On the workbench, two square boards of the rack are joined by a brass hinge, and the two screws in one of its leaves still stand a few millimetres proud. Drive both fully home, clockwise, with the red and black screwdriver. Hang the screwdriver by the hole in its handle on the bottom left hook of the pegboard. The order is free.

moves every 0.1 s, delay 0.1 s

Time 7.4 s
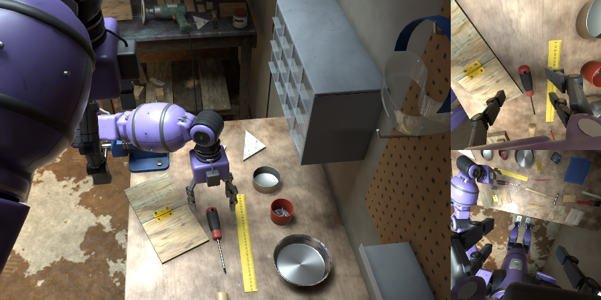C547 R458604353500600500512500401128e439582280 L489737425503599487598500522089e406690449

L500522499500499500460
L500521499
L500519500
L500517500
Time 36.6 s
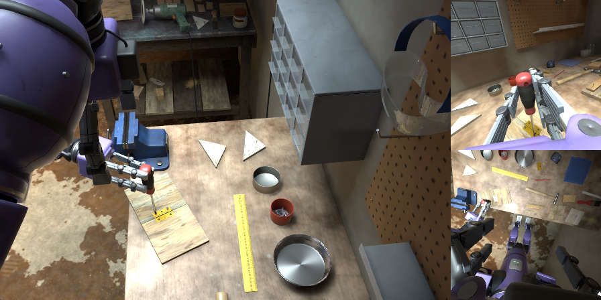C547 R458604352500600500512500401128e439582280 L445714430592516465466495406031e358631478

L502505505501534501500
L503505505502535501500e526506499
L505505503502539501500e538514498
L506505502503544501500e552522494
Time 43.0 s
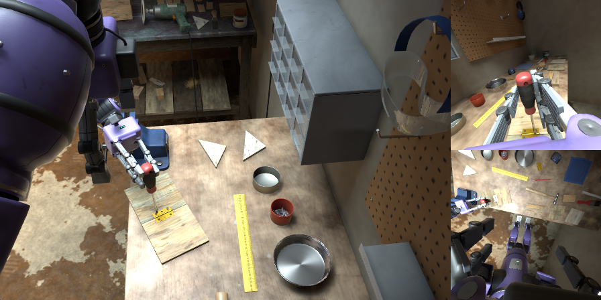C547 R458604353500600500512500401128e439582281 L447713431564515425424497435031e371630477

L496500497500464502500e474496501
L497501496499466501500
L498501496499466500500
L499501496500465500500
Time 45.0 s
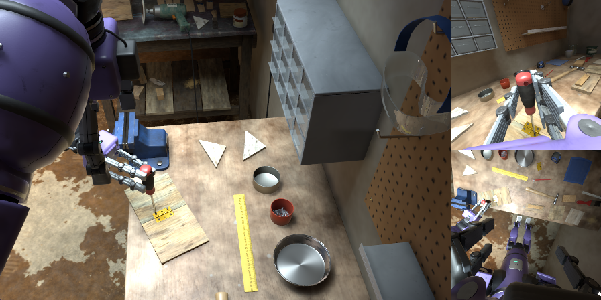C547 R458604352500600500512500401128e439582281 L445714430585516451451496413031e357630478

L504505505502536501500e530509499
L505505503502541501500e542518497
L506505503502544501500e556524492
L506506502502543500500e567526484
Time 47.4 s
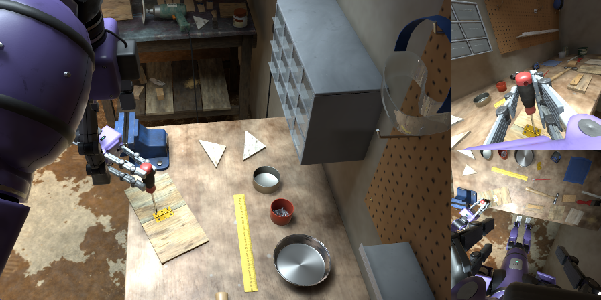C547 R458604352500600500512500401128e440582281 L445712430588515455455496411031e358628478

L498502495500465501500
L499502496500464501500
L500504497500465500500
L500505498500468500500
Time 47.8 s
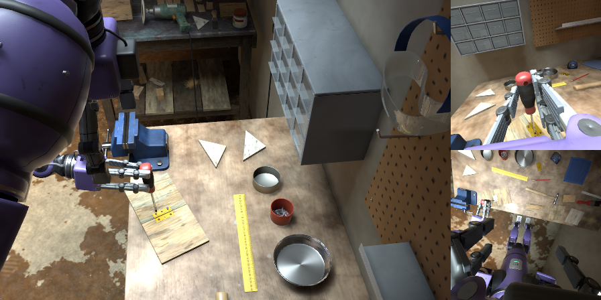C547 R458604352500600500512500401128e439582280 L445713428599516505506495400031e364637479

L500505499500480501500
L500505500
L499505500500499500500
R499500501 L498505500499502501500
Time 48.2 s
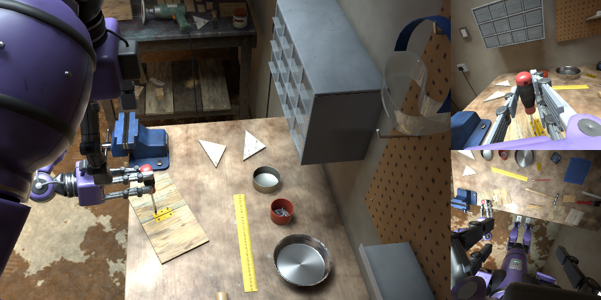C547 R458604352500600500512500401128e439582280 L445714428594517529530496405031e376652476

L499505501500509502500
L499505502500518502500
L498505503500526502500
L498505504500530502500
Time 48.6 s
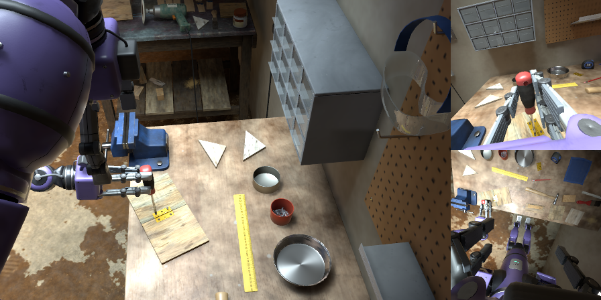C547 R458604352500600500512500401128e439582281 L445714428598516510511495401031e370646478

L499505504501530502500
L500505504501530502500
L502505504501532502500
R501500500 L502505505502533501500
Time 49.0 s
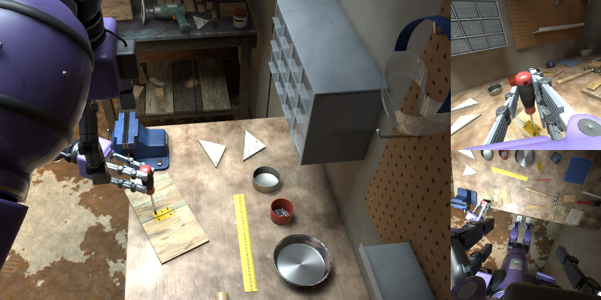C547 R458604352500600500512500401128e439582281 L444715430592516465466495406031e358631478

L502505505502534501500
L503505504502536501500e526507499
L505505503502539501500
L506505503503543501500
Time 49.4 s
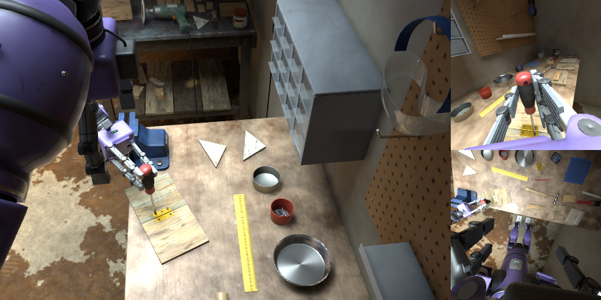C547 R458604352500600500512500401128e439582280 L446715431562516423422496437031e363631478

L506505502503544501500
L506506501502541500500e575523477
L505507500502538500500e583516465
L505506498502535500500e577515458
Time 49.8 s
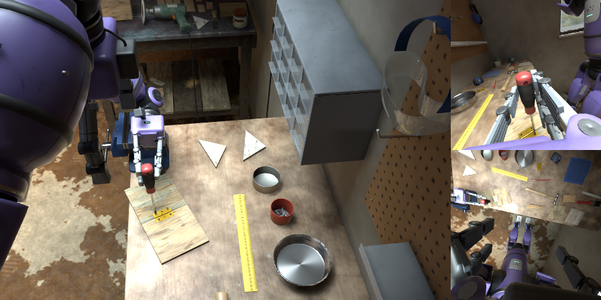C547 R458604353500600500512500401128e439582280 L448715433504516401400495495031e389641473

L504506498502527499500e557515463
L502505499502514499500e528509479
hold
hold
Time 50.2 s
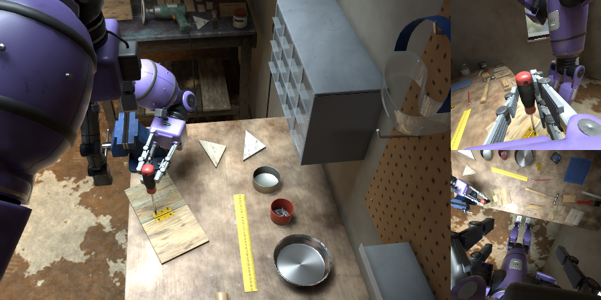C547 R459604352500600500512500401128e439582281 L449715432473517405404495527031e413646459

hold
L500501501500497500500
L500496502499491500500
L497495502499481500500
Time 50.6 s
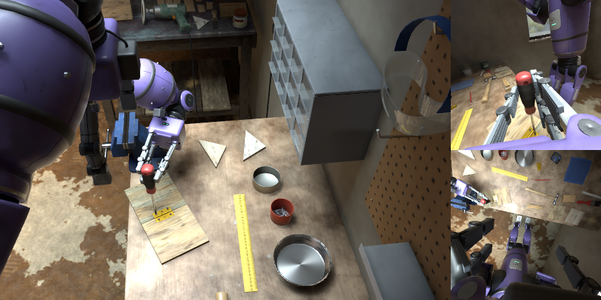C547 R459604352500600500512500401128e439582281 L449715432477517404403496523031e412646460

L495497502500470500500
L493499501500460500500e431472535
L493500500500454500500e415475533
L494499499500451500500e414480524
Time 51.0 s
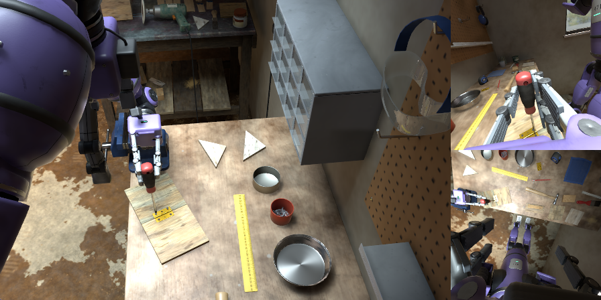C547 R458604353500600500512500401128e439582281 L447713432526515405404496474031e392635471

L495498498500451500500e426483513
L495500497500456501500e445490506
L496500496500462501500e468496502
L496501496499465501500e489503501
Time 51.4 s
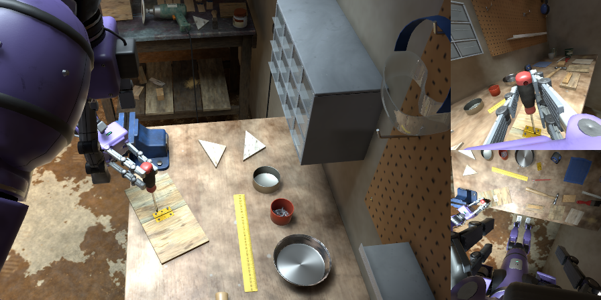C547 R458604352500600500512500401128e439582281 L445713431581515443443496418031e361628478

L499500496499465500500
L498502495499464501500
L499502496500464501500
L500504497500465501500e536552498
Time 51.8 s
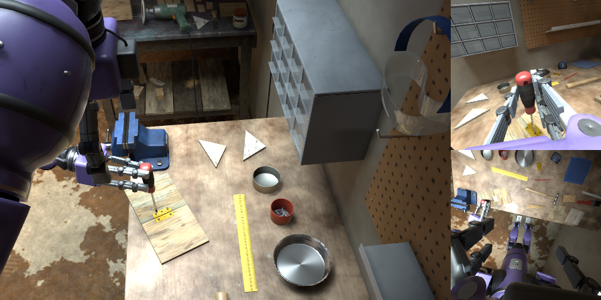C547 R458604353500600500512500401128e439582281 L445712429599515493494495400031e361633479

L500505498500469500500
L499505499500481500500
L500504500500494500500
L499505500
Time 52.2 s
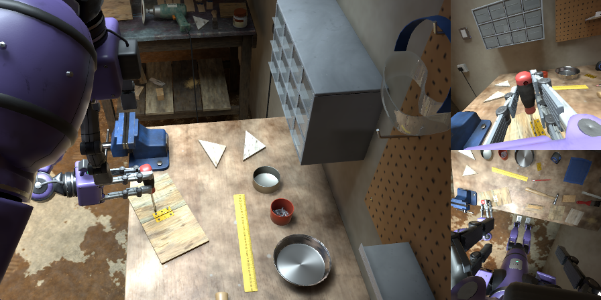C547 R459604352500600500512500401128e440582281 L445714428594517529530496405031e375653477

L499505500499503501500
L499505500499510502500
L499505501499519502500
L499505503500526502500
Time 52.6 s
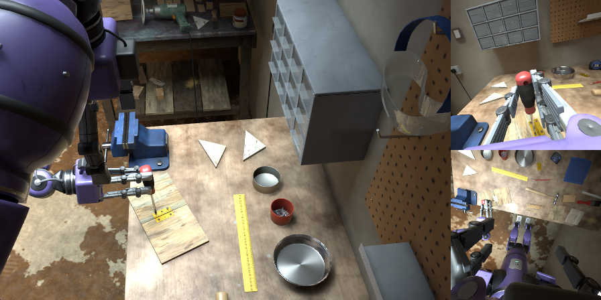C547 R458604352500600500512500401128e439582281 L444715428597516519520495402031e373650478

L499505504500530502500
L499505505501530502500
L500505504501531501500
L501505504502532502500
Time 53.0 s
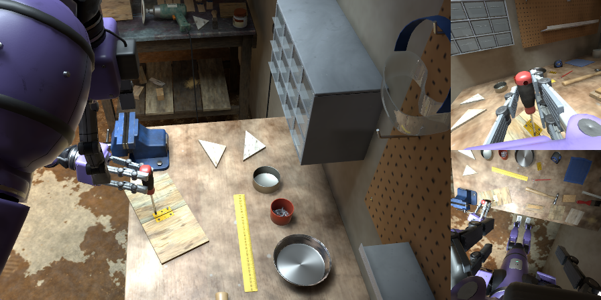C547 R458604352500600500512500401128e440582281 L444715430596516475476495403031e360634479

L502505505502533502500
Re500500501 L503505505502535501500e516501499
L503505505502536501500e528508499
L505505503502539501500e541515497
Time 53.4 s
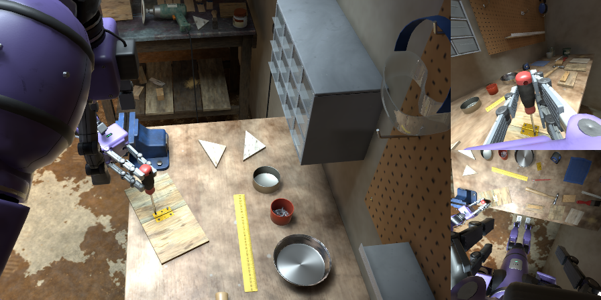C547 R458604352500600500512500401128e440583281 L445715431571516431431496428031e360631478

L506505503502544501500e554524493
L507506502503544500500e562528487
L506507500502541501500e574523476
L505507499502537500500e580517465
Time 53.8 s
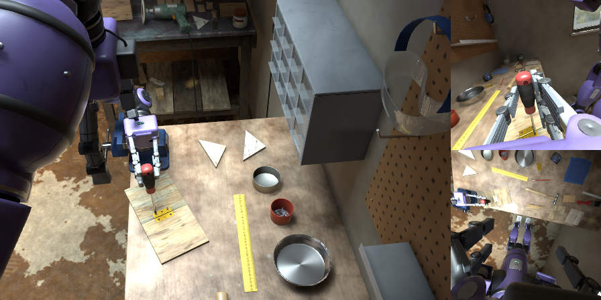C547 R458604353500600500512500401128e440583281 L448715432516516403402495483031e382640475

L504506499502534499500e574516458
L503506499502526499500e554515463
L502505499502513499500
hold
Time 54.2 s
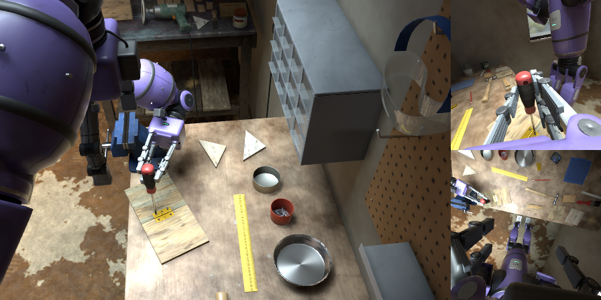C547 R459604352500600500512500401128e440583281 L449715432473517405404495526031e412647460

hold
L499501501500496499500
L499496501500491500500
L498495501500481500500
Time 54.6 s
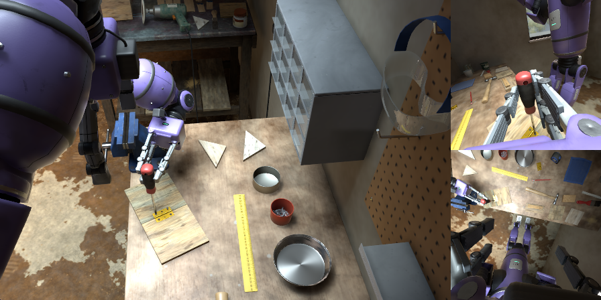C547 R459604352500600500512500401128e440583281 L449715432477517404403496522031e412646460

L496496501500471500500
L493499501500460500500
L493500500500452500500e417472532
L494500499499449501500e411480525
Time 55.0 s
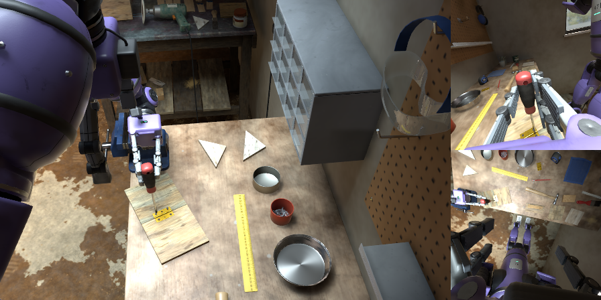C547 R458604353500600500512500401128e440583281 L448713432526516405404497473031e393635471

L495499498499451500500e423486514
L495499497500457501500e445492506
L496500497500462501500e467497503
L495503496499465501500
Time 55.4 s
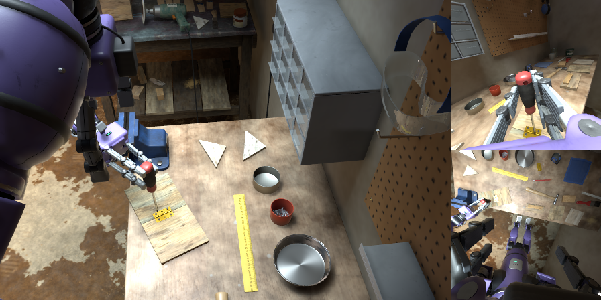C547 R458604353500600500512500401128e439582281 L446713431581515444444496417031e361628478

L499500496499464500500
L500500496500464501500
L498503496500464501500
L499504497500465500500
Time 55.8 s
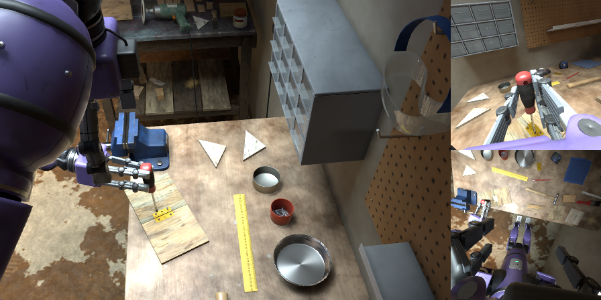C547 R458604352500600500512500401128e440583281 L445713429599516494495496400031e361634479

L500506499500470501500
L500506499500483501500
L499505499
L499504500499499500500
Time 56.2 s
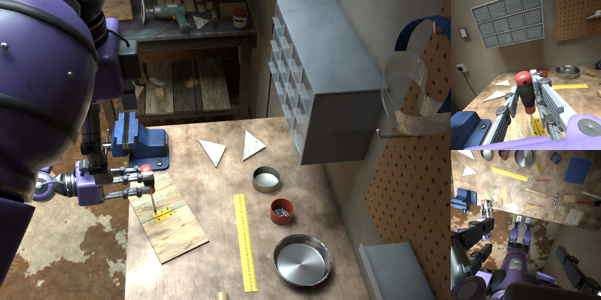C547 R459604352500600500512500401128e440583281 L445715428594517529530496405031e376652477

L499505501499503501500
L499505501500511502500
L499505502500520502500
L499505503500526502500
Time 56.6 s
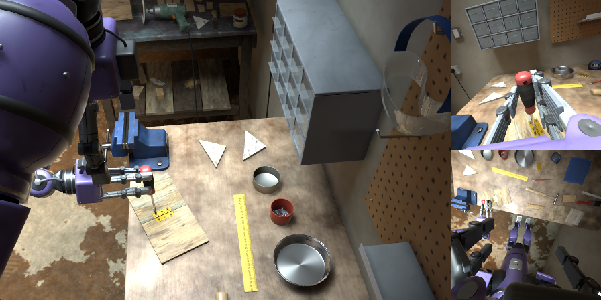C547 R458604352500600500512500401128e440583281 L444715428597516518519495402031e373650477

L499505504501530501500
L500505504502531502500
L501505504502531502500
L501505505501532502500
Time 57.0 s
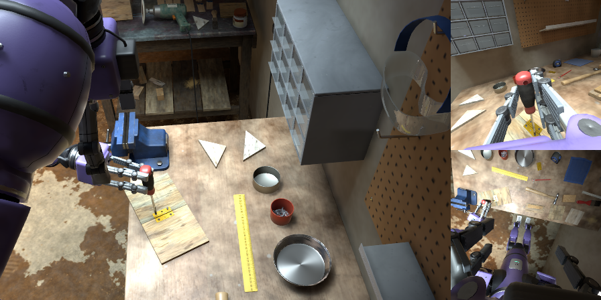C547 R458604352500600500512500401128e440583281 L444715429595516474474495403031e360634479

L502505506501533501500
Re500500500 L503505505502534501500e516502499
L503505504502536501500e527509499
L505505503503540501500e540516497
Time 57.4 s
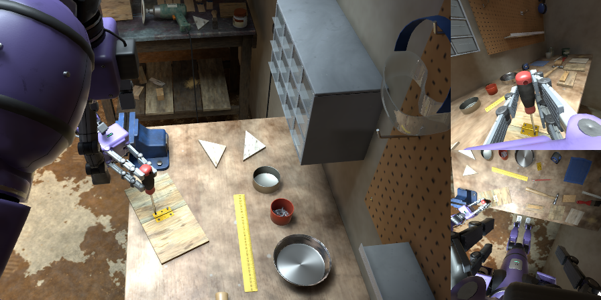C547 R458604352500600500512500401128e440583281 L445715431570516431430496428031e361631478

L506505503502544501500e555523492
L506505502502543501500e563527486
L506506501502539500500e572522477
Re499498499 L505507500502536500500e577516466
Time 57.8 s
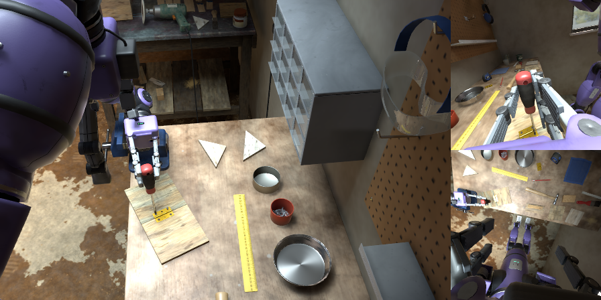C547 R458604353500600500512500401128e439583281 L447715432516516403401495484031e382640475

L505506498503533499500e573516459
L504506498503526499500e553514464
L502505499502513499500e526508480
hold
